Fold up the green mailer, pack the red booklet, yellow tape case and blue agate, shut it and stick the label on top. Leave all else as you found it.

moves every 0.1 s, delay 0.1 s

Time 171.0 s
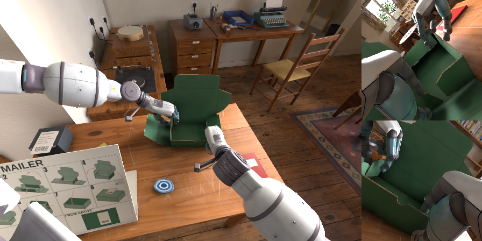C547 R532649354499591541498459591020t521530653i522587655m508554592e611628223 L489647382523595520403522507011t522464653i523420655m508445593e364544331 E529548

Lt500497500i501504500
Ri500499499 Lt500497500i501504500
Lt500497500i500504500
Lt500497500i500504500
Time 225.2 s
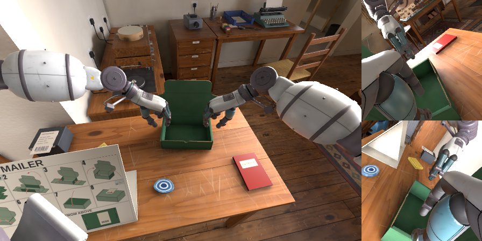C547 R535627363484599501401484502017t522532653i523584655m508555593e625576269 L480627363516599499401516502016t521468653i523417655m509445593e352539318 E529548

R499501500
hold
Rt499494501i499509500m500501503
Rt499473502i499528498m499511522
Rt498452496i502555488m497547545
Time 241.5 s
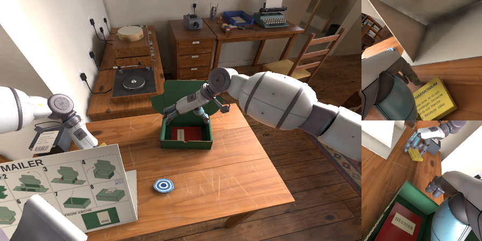C547 R508631370499599513400499501119t521471642i530645644m506646645e611568286 L408656343508599508426501567062t520499653i521387655m509445593e334540285 E529548

Lt501491501i501508501m500500496
Lt501484501i501515501
L499503500t502480501i502518501m500500496
Li502516500m500500496
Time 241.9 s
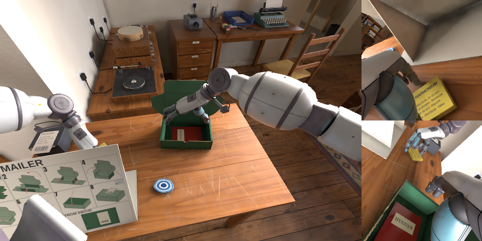C547 R508631370499599513400499501119t521471642i530645644m506646645e611568286 L408656343508599508426501567056t520495654i521392655m509445589e334540285 E529548

L500504500t502483499i501513499m500500496
Lt502481498i501513498m500500496
Lt502480498i501514498m500500496
Lt502479498i501516498m500500496
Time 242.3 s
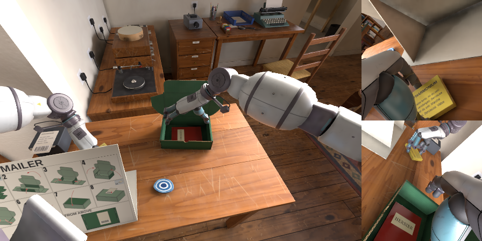C547 R508631370499599513400499501119t521471642i530645644m506646645e611568286 L408656343509599508426501567042t520486653i522402655m509445584e334540285 E529549

Lt502479498m500500496
Lt503478498i502517498m500499497
hold
hold
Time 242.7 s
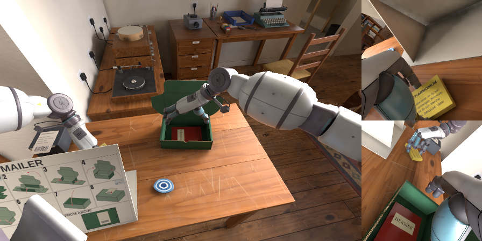C547 R508631370499599513400499501119t521471642i530645644m506646645e611568286 L408656343508599508426501567042t520486654i522402655m509444579e334540285 E529548

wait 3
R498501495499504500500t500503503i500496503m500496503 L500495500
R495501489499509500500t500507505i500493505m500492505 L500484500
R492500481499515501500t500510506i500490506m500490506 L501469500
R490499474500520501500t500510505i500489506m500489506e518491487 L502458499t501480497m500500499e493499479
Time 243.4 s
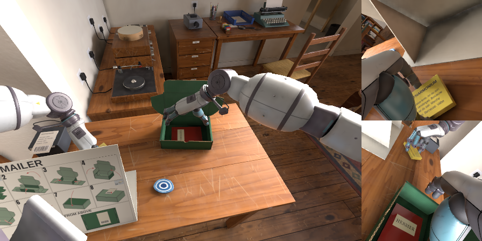C547 R507631366500599511400499509119t521475646i530640648m506640649e614567283 L408652342509599507426502567042t521485654i522402655m509444579e333539281 E529549

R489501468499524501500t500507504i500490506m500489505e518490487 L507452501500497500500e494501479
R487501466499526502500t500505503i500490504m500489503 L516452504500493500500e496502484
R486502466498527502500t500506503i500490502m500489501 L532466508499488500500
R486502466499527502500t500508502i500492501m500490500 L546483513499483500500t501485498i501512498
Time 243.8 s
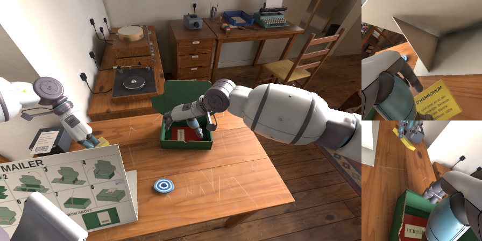C547 R502632355502599510409498542119t521484651i530626654m506626655e620565279 L412634344509599508422501563018t522469651i524417653m509444578e331540276 E529548

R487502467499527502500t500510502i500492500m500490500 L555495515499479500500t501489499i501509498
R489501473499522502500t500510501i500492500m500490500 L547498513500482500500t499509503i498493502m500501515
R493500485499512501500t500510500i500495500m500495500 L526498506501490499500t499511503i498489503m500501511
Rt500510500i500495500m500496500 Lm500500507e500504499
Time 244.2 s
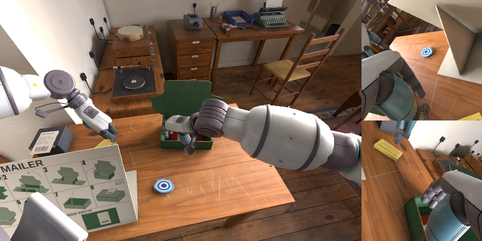C547 R497632342502600507428496569096t521497654i530615655m506613655e620574275 L431631348505599509409501542012t522465652i523419654m509446587e333539284 E529549

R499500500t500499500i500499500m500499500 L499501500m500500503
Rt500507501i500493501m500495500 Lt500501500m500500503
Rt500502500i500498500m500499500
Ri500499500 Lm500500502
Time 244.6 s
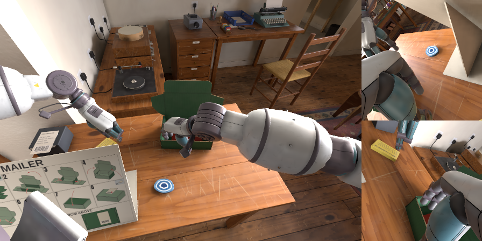C547 R497632342502600507428497569084t521504654i530609655m506609655e621574275 L432631349507599510409502541020t521470653i522414655m509446592e333539283 E529548

Rt500501499
Rt500505500i500496500m500498500 Lt500501500i500499500
Rt501515500i500489500m500494499 Lt500507502i500491502m499499505
Rt501525499i500483499m500491499 L500500500t500519502i500477502m498493529
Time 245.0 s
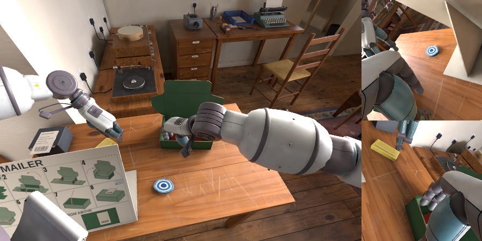C547 R497632342502600507428497569079t521508654i530607655m506608655e620574275 L432631349507599510409502541021t521471653i522413655m509446593e333539283 E529548

Rt501523498 Lt500533500i503472500m497464553
Lt500534497i505474498m501434551
Rt500505499i500499500 Li503485498
Lt500511497m498461506
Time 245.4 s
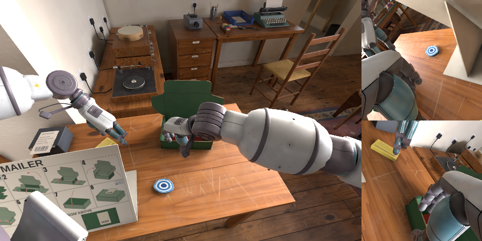C547 R497632342502600507428497569043t523533652i530592654m506601654e620574275 L432631348507599510409502541099t521507653i527379656m507397653e333539282 E529549

Li503494498m498482499
Rt500499500
Rt499484502i500506501m500500501 Lt501501500i501496499m500496500
Rt499485502i500505501m500497501
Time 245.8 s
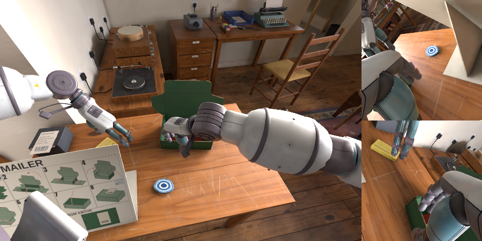C547 R497632342502600507428497569043t522533652i530593654m506601654e620574275 L432631348507599510409502541119t521513651i530371654m505370654e333539283 E529548

R499500498500502500500t499485501i500507500m500501501 L496501501500501500500t500490502i500507501m500505500
R497500493500506500500t500489500i500508500m500505500 L487505502500502500500t500489502i500512501m500509500
R494500485500511501500t500489500i500510500m500509500 L476509503500505500500t500491501i500512500m500511500
R491500478499517501500t500491500i500508500m500508500 L465513503500507500500t500494500i500504500m500506500
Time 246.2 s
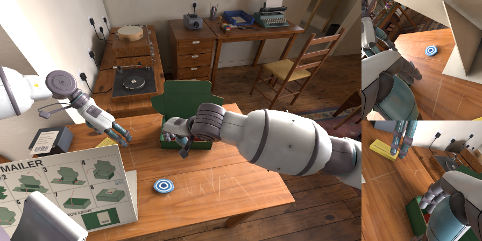C547 R496632340502600507432497573069t521513654i530603655m506603655e619577274 L428632349507599510410502543105t522504653i530381655m506376654e333539281 E529549

R489500472499521501500 L462517504500508500500t500496500i500503500m500505500e498502494
R487501469499525501500 L464523504500507500500t500498500i500503500m500501500e499504497
R487501467499527501500 L474528504500505500500t500493501i500507501m500503500
R486500467499527501500 L486530502t500499500i499500500m500503500
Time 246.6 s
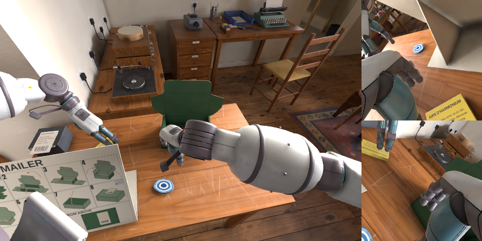C547 R492632329501600504457497590082t521506654i530609655m506609655e613589273 L414639351509599509415503552095t522500653i530386654m506382654e333540281 E529548

R487500467499526501500e468530505 L495531501500501501500i500498500
R488501469500524501500e466527506 L499531500
R490500473500522500500e467524506 L500527500
R491501477499518500500e469523505 L499523499
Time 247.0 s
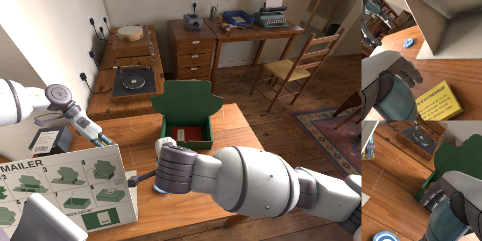C547 R487632316500600504491496599082t521506654i530609655m506609655e601601274 L412652351508599509415502553093t522499653i530385655m506385654e335540287 E529548

R492500482499514500500e474517504 L500514500
R494502487499510499500 L500507500
R497501492499506499500 L500504500
R498501497499503499500
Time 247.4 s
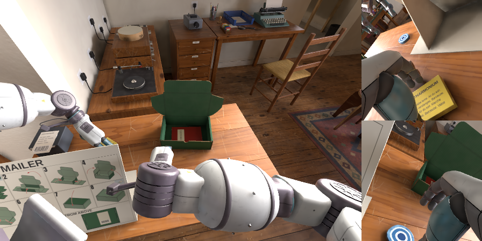C547 R484632310500600503509497600082t521506654i530609655m506609655e593607275 L412656351508599510415501553094t521499653i530385655m506385654e335540289 E529548

hold
hold
hold
hold
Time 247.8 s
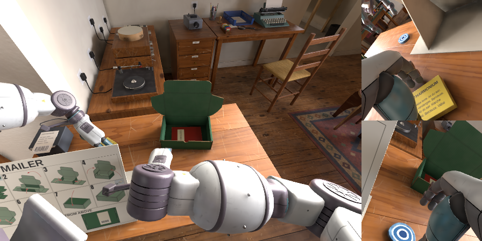C547 R484632309500600502510498599082t521506654i530609655m506609655e592607276 L412656351507599509415501553094t521499653i530385655m506385654e335540289 E529548

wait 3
L499502500t500496500i500503500m500503500
L499500500t500493500i500506500m500507500
L500500500t500489500i500510500m500510500
R500500501 Lt500487500i500511500m500510500
Lt500487500i500511500m500510500
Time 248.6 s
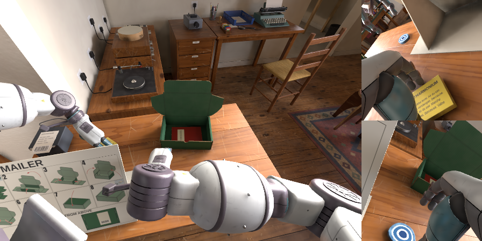C547 R484632309500600502510498599082t521506654i530609655m506609655e593607275 L412656351508599509415502553076t521491653i530394655m506395654e335540288 E529549

Lt501488500i500511500m500511500
Lt501489500i500511500m500511500
Lt501498500i500501500m500500499
Lt501491500i500503500m500501499
Lt501483499i500507499m500503499
Lt501481499i500510499m500506499
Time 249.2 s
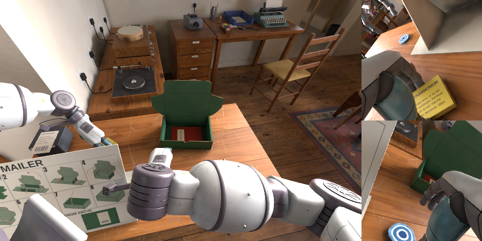C547 R484632309500600502510498599082t521506654i530609655m506609655e593607275 L412656351508599509415502553064t521485653i530401655m506401654e335540288 E529548

Lt501480498i500512498m500508499
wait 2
L500491500
L500480500
L500465500e493502480
L502456500
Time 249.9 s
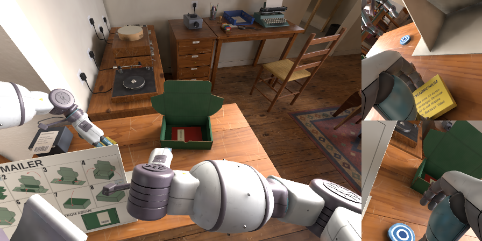C547 R484632309500600502510498599082t521506654i530609655m506609655e593607275 L412651351508599509415502553064t521486653i530402654m506401654e334540284 E529549

L510450502500497500500
L522453504500493500500
L538468507500488500500e501499503
L551485510499484500500e506501518
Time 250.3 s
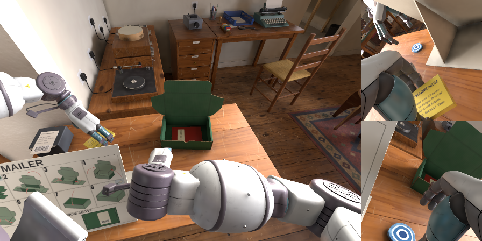C547 R484632309500600502510498599082t521506654i530609655m506609655e593607276 L418632352507599510412501548064t521486653i530402654m506401654e332539280 E529548

L559495512499482499500e509501527
L560498512500482499500e510499529
L560497511501482499500e512499532
L560498510501484499500
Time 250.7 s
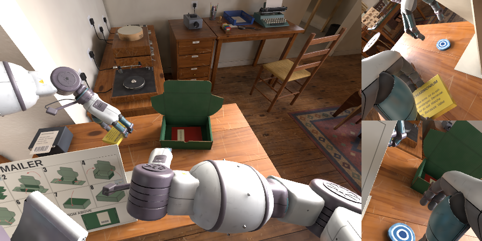C547 R484632309500600502510498599082t521506654i530609655m506609655e593607275 L440629356504599511403501525064t521485653i530402654m506401655e336539291 E529549

L560498511501487499500
L560500511501490499500
L560501512
L560502512501498499500
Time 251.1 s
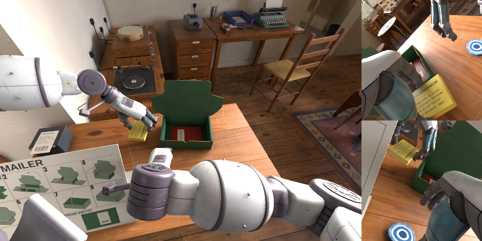C547 R484632309500600502510498599082t521506654i530609655m506609655e593607275 L464629360502599511400501508064t521485653i530402654m506401655e346539310 E529548

L560502512
L559503511e542499551
L557503510
L553502510
